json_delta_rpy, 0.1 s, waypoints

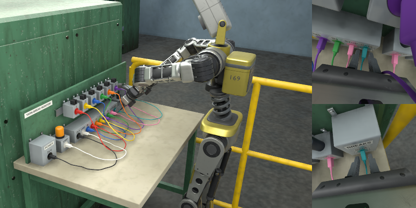R 584 -248 44, 60 1 -80, 2 -100 0, 26. L 584 -36 42, 61 1 -79, 2 -100 0, 26. Base. Camera -284 1478 809, 36 -85 -38, -91 -41 6

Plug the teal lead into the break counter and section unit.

{"right": {"position": {"x": -1.8, "y": -0.8, "z": 2.0}, "rotation": {"roll": -0.2, "pitch": -0.2, "yaw": -0.3}}, "left": {"position": {"x": -1.8, "y": -0.8, "z": 0.0}, "rotation": {"roll": 0.2, "pitch": 0.1, "yaw": -0.3}}, "base": {"forward": 0.0, "left": -0.1, "turn_left": 0.0}}
